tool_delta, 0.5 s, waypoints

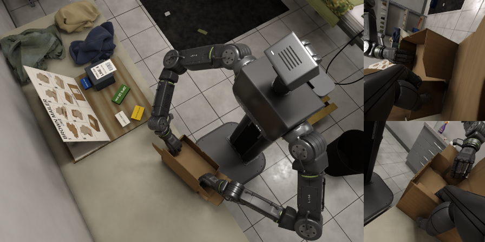R 16 1347 374, 4 100 4, 72 0 -69, 4, tips 14 33 102, 16 49 104, 3 50 104, -10 50 102, -23 54 92. L 146 1323 175, -43 87 -25, 47 -2 -88, 0, tips 13 -37 103, 17 -48 106, 2 -44 104, -10 -41 101, -23 -42 91. Base. Camera 2189, 3 94 35, 100 -3 0

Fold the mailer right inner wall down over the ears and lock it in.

R500501491500500500496t504530483i501483492m501493497r501496498l500497500 L500500500500500500501t502468480i499524488m501509495r500501500l500500500 B500500500
